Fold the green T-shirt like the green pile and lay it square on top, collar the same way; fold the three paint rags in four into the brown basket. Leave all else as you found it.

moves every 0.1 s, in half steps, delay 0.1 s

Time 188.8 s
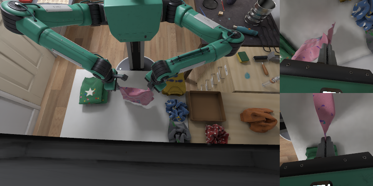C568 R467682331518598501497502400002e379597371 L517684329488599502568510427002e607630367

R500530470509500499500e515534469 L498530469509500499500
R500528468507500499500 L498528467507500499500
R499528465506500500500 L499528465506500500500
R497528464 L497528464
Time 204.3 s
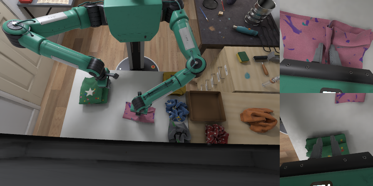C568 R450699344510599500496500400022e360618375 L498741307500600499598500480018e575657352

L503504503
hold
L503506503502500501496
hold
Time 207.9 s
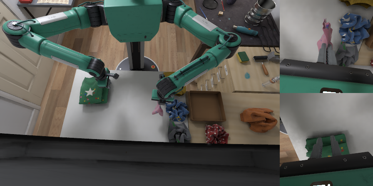C568 R450699344510599500496500400022e360618375 L531692312500600500599500487003e605631366

L572496510500496500500
L572498510500496500500
L570498509500496500500
L570500509500496500500e539500536
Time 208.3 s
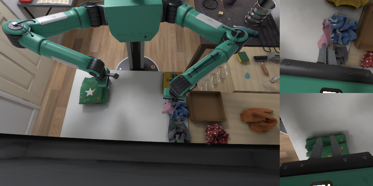C568 R450699344510599500496500400022e360618375 L546691314500600500600500490003e616633373

L572500510500496500500
L572498510501496498500
L570498509501496498500
L571500507
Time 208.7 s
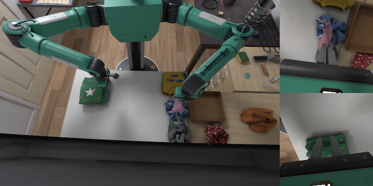C568 R450699344510599500496500400022e360618375 L562691316500600501600500493003e625633382

L571502507500496500500
L571502507e529504536
L571502507498496499500e528502537
L571500507
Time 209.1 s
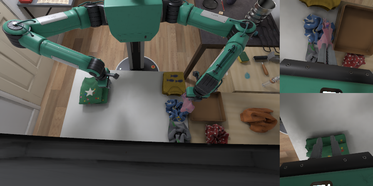C568 R450699344510599500496500400022e360618375 L577692317500600501600500495003e632635390

L571504507500498500500
L569512507
L567518506
L565522505
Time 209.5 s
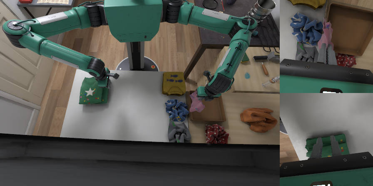C568 R450699344510599500496500400022e360618375 L592694318500600501600500496003e638637398

L563524504e511506520
L548520504e507502514
L532512502e505506509
L516506502
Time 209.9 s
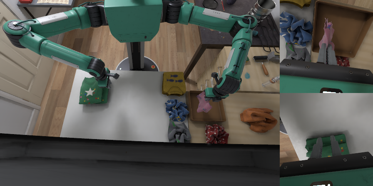C568 R450699344510599500496500400022e360619375 L604699319500600501600500496003e641639404

hold
hold
hold
hold
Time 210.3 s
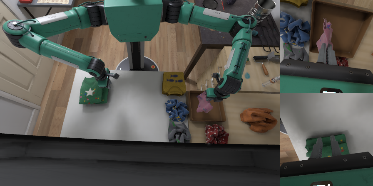C568 R450699344510599500496500400022e360618374 L606700319500600501600500496003e641640404

hold
L495496502
hold
hold
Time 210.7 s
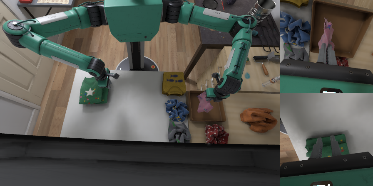C568 R450699344510599500496500400022e360618374 L605700319500600500600500496003e641640404

hold
hold
hold
hold
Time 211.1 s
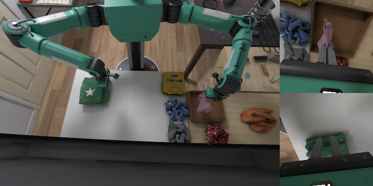C568 R450699344510599500496500400022e360618374 L605700319500600500600500496003e641640404

hold
hold
hold
hold
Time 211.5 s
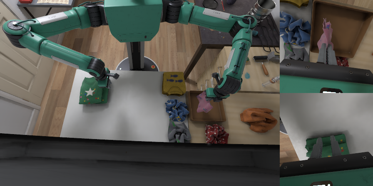C568 R450699344510599500496500400022e360618374 L605700319500600500600500496003e641640404

hold
hold
L491504501500498504500
L484510502501498509500
L480518502498500514500
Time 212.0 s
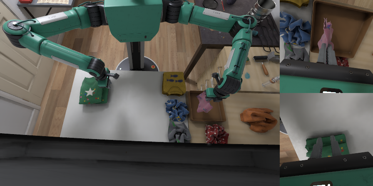C568 R450699344510599500496500400022e360618374 L605700319499600501600501497003e641640404

L478524502499500519500
L480528502500498522500
L484530502500498522500
L493532501499500523500
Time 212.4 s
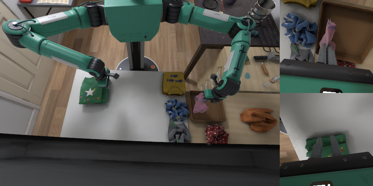C568 R450699344510599500496500400022e360618374 L600705319486599501599514497003e642643405

L497530501499500523500
L506526502500500522500
L513524501501500520500
L519518501501500513500
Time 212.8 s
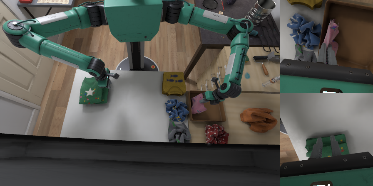C568 R450699344510599500496500400022e360618374 L600712319470595501595530497003e643648407

L525512502501500507500
L530506500500500504500
L532506500498500504500
L532508502498500504500e501500503
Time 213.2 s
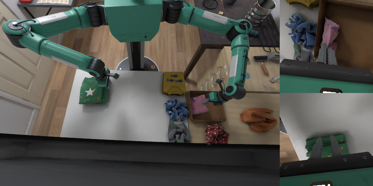C568 R450699344510599500496500400022e360618374 L606716318463593501593537497003e643650408

L532510502
L530512501
L528514501
L529514499
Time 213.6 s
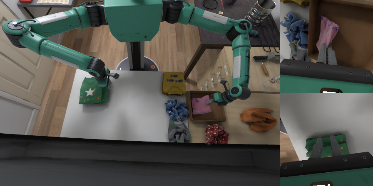C568 R450699344510599500496500400022e360618374 L613719318461592501592539497003e644651409

L528516501
L528518501
L525520502
L523520501
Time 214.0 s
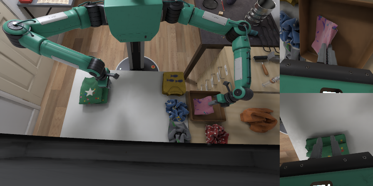C568 R450699344510599500496500400022e360618374 L620723318461592501592539497003e644653408

L523522501
L523522501501500498500
L522524500
L519524501499500497500
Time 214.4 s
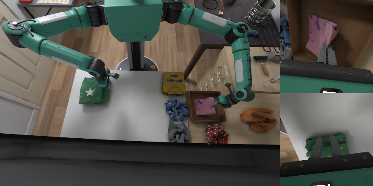C568 R450699344510599500496500400022e360618374 L625728318462592501592538497003e643655407

L519526501499498497500
L519526501500498496500e493502484
L517526501500500496500e493504486
L511520500500500496500
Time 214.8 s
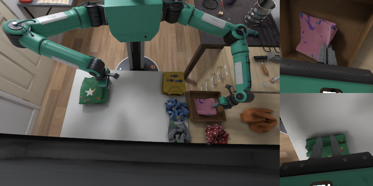C568 R450699344510599500496500400022e360618374 L629734318463593501593537498003e642656406

L507516503500500496500
hold
hold
L497498501
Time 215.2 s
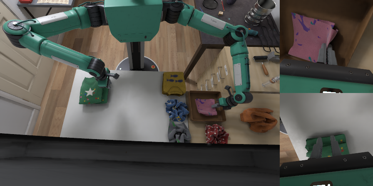C568 R450699344510599500496500400022e360618375 L631738318466594501594534497003e642657406

hold
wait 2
L499496502500500500514
L499494502500500500519
L497492501
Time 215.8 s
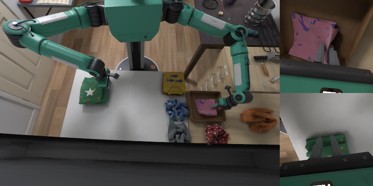C568 R450699344510599500496500400022e360618375 L631738318466594501594534497021e642657405

L497492501
hold
L499492502
L504480502
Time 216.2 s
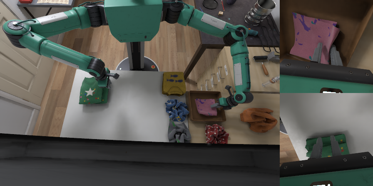C568 R450699344510599500496500400022e360618375 L631737317466594501594534497022e642656406

L510466502
L514450502
L517444501
L512462503
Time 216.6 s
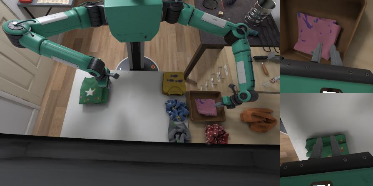C568 R450699344510599500496500400022e360618375 L634729317466594501594534497022e643655407

L503484503
L499496502
hold
L497494501500500500503
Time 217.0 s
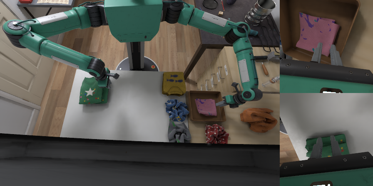C568 R450699344510599500496500400022e360618375 L635726317466594501594534497022e643653407

L492482503500500496500
L485468505500500489506
L477452508500502485500e505472509
L470442509499502480504
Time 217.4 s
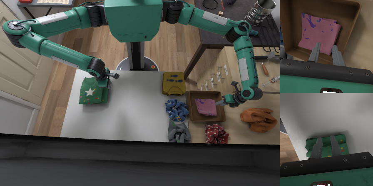C568 R450699344510599500496500400022e360618375 L633722318471596501596529497031e644652409

L461444512499500480500
L449450514500500485503
L445456514500500489500
L442460515500500489503
